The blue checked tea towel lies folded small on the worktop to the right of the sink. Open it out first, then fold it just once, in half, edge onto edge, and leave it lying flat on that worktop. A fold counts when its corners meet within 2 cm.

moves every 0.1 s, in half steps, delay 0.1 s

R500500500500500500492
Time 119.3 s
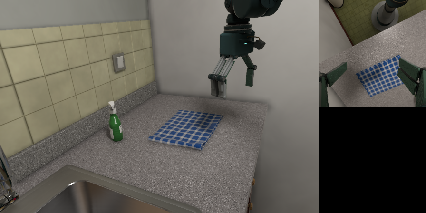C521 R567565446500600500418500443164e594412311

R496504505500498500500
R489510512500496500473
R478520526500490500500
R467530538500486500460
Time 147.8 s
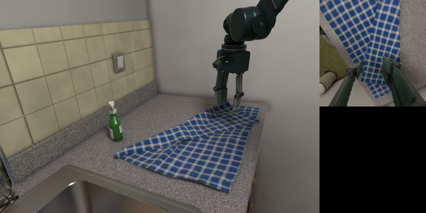C521 R569583464496600504448494585067e591416335

R604510528496526493500
R601514528496524493506
R588528522496520493500
R568542518497516495500
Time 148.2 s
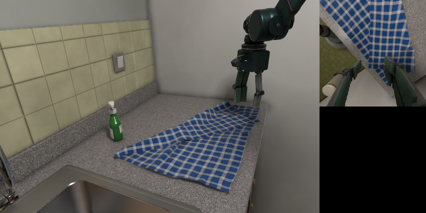C521 R593587471498600500465499594080e596419345

R538544511500510496500
R514536503
R500520500
hold
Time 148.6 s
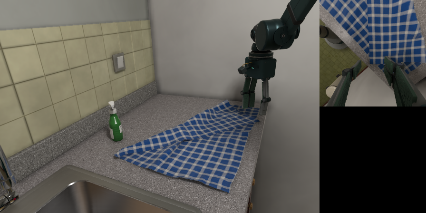C521 R598594472499600500469499595080e598421351

R500500500
hold
hold
R496514500499498498481
R492530503499496498464
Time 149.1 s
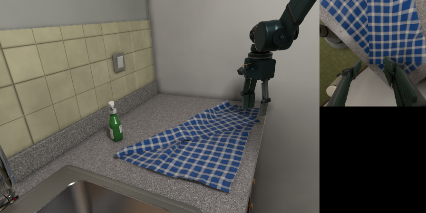C521 R598594472500600500469500595080e598421351

R491542504500496500500
R491544501500496500500
R494540502
R497530499
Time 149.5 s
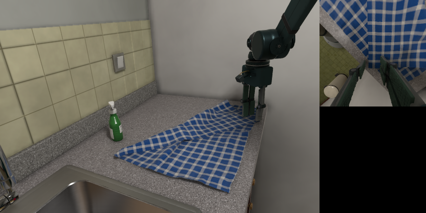C521 R597603472500600500467500594045e597424358

R500516500
hold
hold
R500506500498498501490
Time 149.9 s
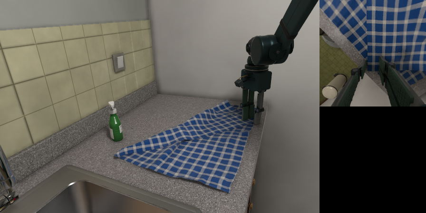C521 R596606472500600501466499594044e597425360

R500504500498496501490
R500504500498496501490
hold
hold
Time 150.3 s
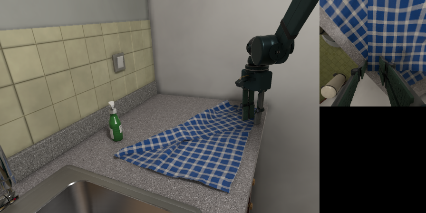C521 R596606472500600501464499593044e597425360

R500504500497500499490
R500504500497500499490
R499504498498500501490
R501504497498500501490
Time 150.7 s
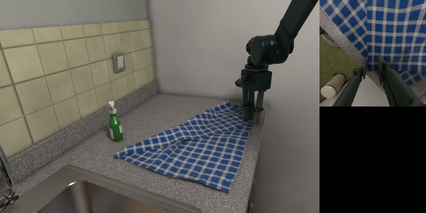C521 R596606473500600500464500593034e597425360

hold
R500504500497500499490
R500502500500500500490
R500502500500500500490
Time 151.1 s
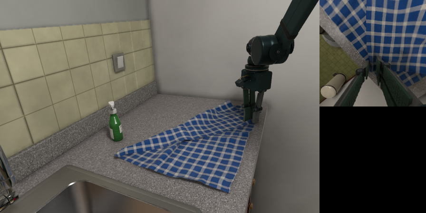C521 R596606472500600500464500593021e597425360

R501502497498500501492
R500502500498500501494
hold
hold
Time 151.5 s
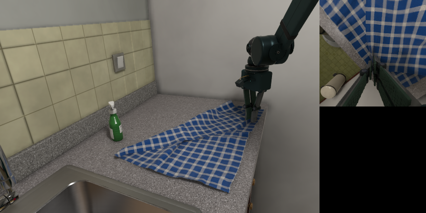C521 R596606472500600500464500593003e597425360

hold
R496490505
R492480510
R490468514
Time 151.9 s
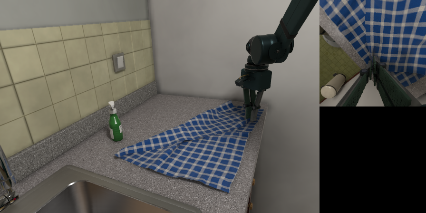C521 R596605473500600500464500593003e597425360

R489460519
R489464516
R491476513
R497488507
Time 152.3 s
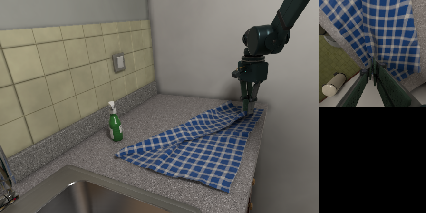C521 R593597477500600499464500593003e596423357

hold
R500500500
hold
hold
R492492510500498500500
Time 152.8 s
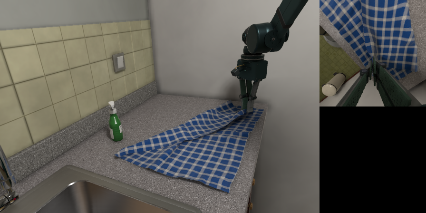C521 R593596477500600500464500593003e596423356

R482482521500494500500
R466468536500490500500
R455456548500486500500
R445448559500482500500
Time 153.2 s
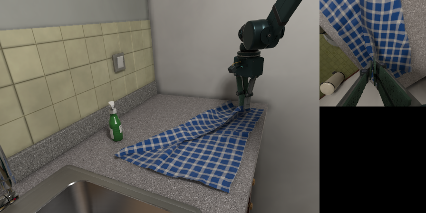C521 R589592482500600500460500592003e595423357

R442444566503480501500
R439444568503480501500
R439444568501480502500
R437446569501478502500
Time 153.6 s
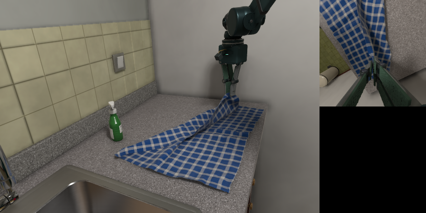C521 R577579495501600499447501585003e590425360

R437450572504478502500
R433470576504478502500
R434494578504478502500
R435520580504480502500
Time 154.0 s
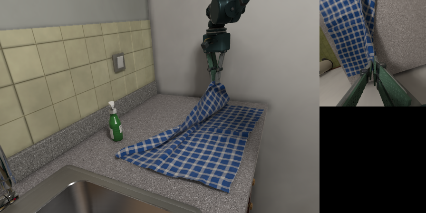C521 R562569511501600499434502575003e585429368

R439542575504482502500
R442558573504482502500
R444564569502482503500
R447566570501484502500
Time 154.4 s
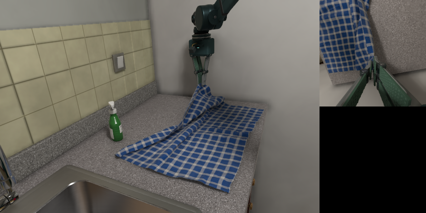C521 R547579529501600499423501563003e577443388

R447568570503484501500
R447566565504484502500
R452564562504484502500
R460558552504490502500
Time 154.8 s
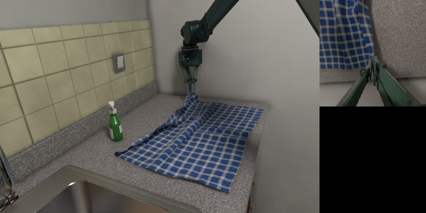C521 R536593544501600499415501553003e570458403

R465550542503494501500
R474538531
R481530522504500502527
R492514510
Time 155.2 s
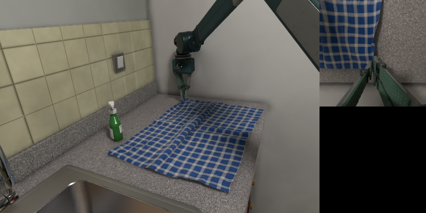C521 R529602551501600499413502550003e567466410

hold
R500498500
R498500501500500500500
R492504505
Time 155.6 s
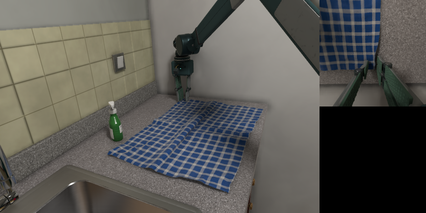C521 R528604553500600500414500550030e567467410

R481506512
R472504516
R470502517
R472500516
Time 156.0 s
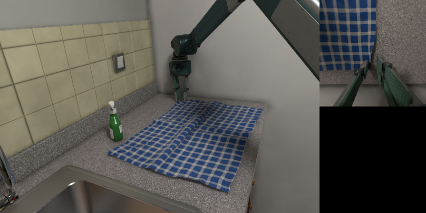C521 R523605555500600500413501550030e564472413

R478500514
R485498507
hold
hold
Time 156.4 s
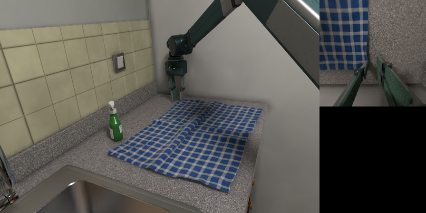C521 R519605558501600499414501550030e562474414

hold
R500488500
R502472499500500500513
R512458492
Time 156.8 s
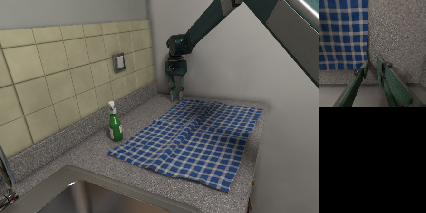C521 R519604558500600500414500550030e562473414

R521454484500500500530
R524468482
R522490483
R515500490
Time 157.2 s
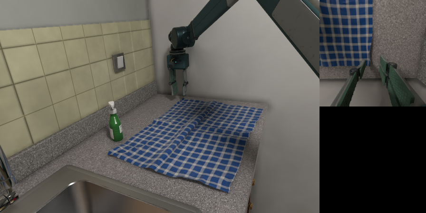C521 R523595555500600500413500550059e565467410

hold
hold
hold
hold
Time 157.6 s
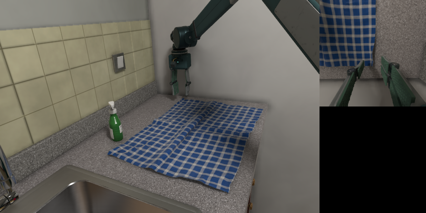C521 R525595554500600500414500550060e566466409

R497502488500500500497
R494504473500500500493
R491506456
R487510442500498500487
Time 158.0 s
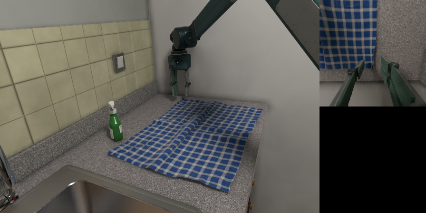C521 R524596548500600500414500550053e566462405

R480510425
R478512414498500501493
R479514411497500499500
R480514413497498499493
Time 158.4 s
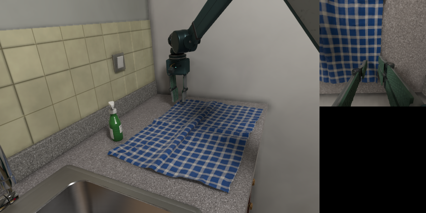C521 R520599530500600502413499550039e565452395

R478512417
R482512424
R486516440
R490520462
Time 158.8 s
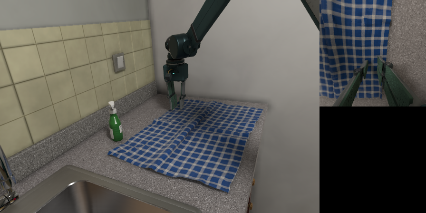C521 R516602514500600502413499549032e564445386

R495526482
R498524497496500500497
R493516507
R486508511
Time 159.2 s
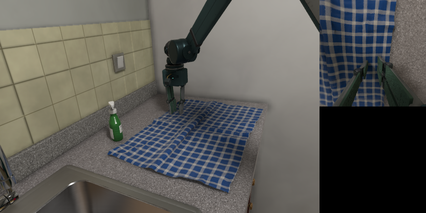C521 R515606511500600500413500549032e563446387

R476506518
R472506523
R474506522
R481506515
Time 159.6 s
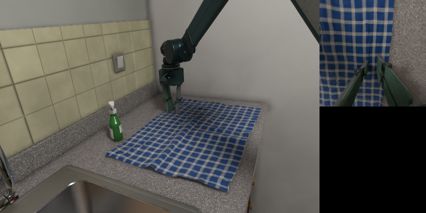C521 R510606515500600499413500549029e561449390

R488506508
hold
hold
hold
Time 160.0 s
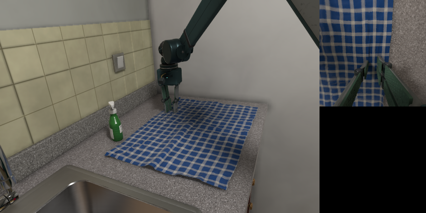C521 R508606516500600500413500549029e559450391

R497492502
R499474506500500500505
R505458523
R511452550500500500514
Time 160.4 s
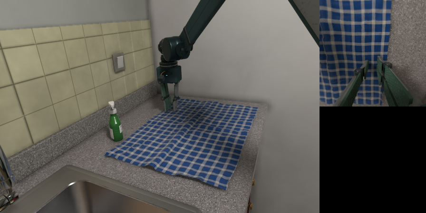C521 R508602517500600500413500549029e560449390

R516466577
R521480596503500501512
R525488605503502501500
R525488603503502501507
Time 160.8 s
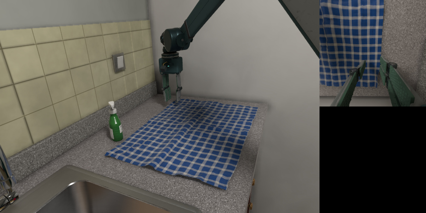C521 R512595535500600499413501549051e561454397

R523492599
R521492589
R513504561
R509514532
